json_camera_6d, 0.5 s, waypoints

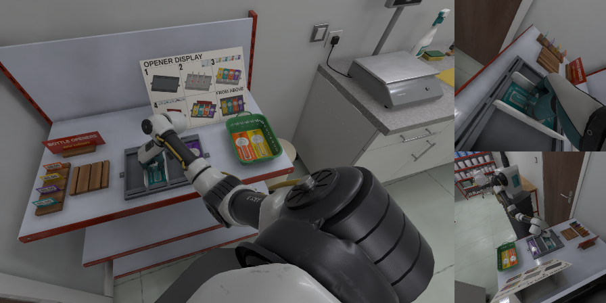R -268 66 803, 0 61 79, -96 22 -17, 1, tips 15 36 124, 16 58 125, 6 45 63, -10 42 56, -22 41 51. Base. Head -46 51. Camera 1543, 0 -63 -78
{"arm": {"position": [-0.268, 0.066, 0.803], "rotation": [0.280, 0.761, -0.585, -0.960, 0.221, -0.172], "gripper": 0.001, "thumb": [0.015, 0.036, 0.124], "index": [0.016, 0.058, 0.125], "middle": [0.006, 0.045, 0.063], "ring": [-0.010, 0.042, 0.056], "little": [-0.022, 0.041, 0.051]}, "base": [0.000, 0.000, 0.000], "head": [-0.809, 0.891]}

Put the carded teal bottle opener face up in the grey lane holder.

{"arm": {"position": [-0.268, 0.065, 0.802], "rotation": [0.280, 0.762, -0.584, -0.960, 0.221, -0.171], "gripper": 0.006, "thumb": [0.015, 0.032, 0.125], "index": [0.015, 0.062, 0.126], "middle": [0.006, 0.043, 0.070], "ring": [-0.010, 0.040, 0.065], "little": [-0.021, 0.039, 0.059]}, "base": [0.000, 0.000, 0.000], "head": [-0.809, 0.891]}
